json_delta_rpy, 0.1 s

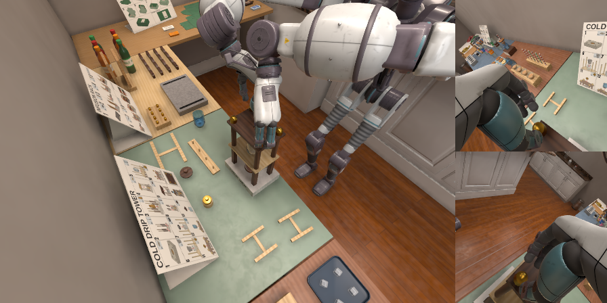R 676 -107 360, 1 0 -100, -36 93 0, 35, tips 21 31 153, 33 85 154, 9 86 154. L 762 29 362, 0 -1 -100, -48 -88 1, 34, tips 21 -31 153, 34 -85 155, 9 -85 154. Base. Camera 1063 317 861, -31 -49 -82, -81 58 -4

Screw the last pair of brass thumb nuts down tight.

{"left": {"grip": 0.29}}
